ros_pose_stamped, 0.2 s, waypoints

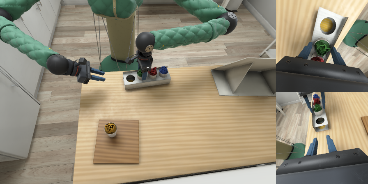R 712 129 103, -32 75 -57, 92 40 0, 30. L 625 325 83, 0 0 -100, -89 -46 0, 64. Camera 1150 371 724, -53 -6 -85, -19 98 5
right_pose: {position: {x: 0.7115, y: 0.1287, z: 0.1025}, orientation: {x: -0.487, y: -0.741, z: -0.255, w: 0.386}}
right_gripper: {position: 0.0298}
left_pose: {position: {x: 0.6253, y: 0.3252, z: 0.0826}, orientation: {x: 0.853, y: -0.521, z: 0.001, w: 0.001}}
left_gripper: {position: 0.0635}

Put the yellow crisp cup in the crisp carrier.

right_pose: {position: {x: 0.7115, y: 0.1285, z: 0.1026}, orientation: {x: -0.487, y: -0.741, z: -0.255, w: 0.385}}
left_pose: {position: {x: 0.6309, y: 0.3241, z: 0.1203}, orientation: {x: 0.853, y: -0.521, z: 0.001, w: 0.000}}
